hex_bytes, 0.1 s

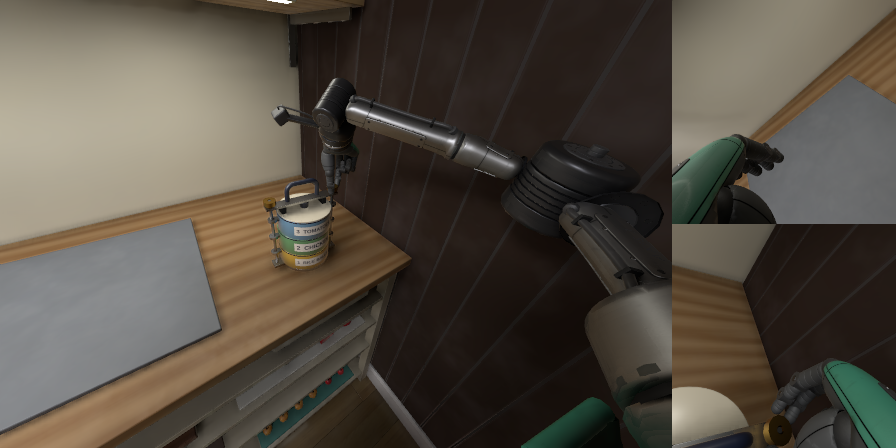R 5 265 525, 1 100 0, 16 0 99, 27, tips 13 25 125, 24 67 125, 6 66 125, -9 41 57, -22 41 52. L -438 149 117, 0 100 0, 52 0 -85, 96, tips 15 12 123, 21 -106 124, 4 -106 125, -13 -107 122, -28 -104 102. Base. Camera 462, 3 59 81, 100 -5 0

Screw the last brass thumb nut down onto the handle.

8008008007FE7F85DCAE18008008008008008007FF8128007FA8008137FD7FC813800800800800800800000800800800800800800800800800800800800800800800800800800
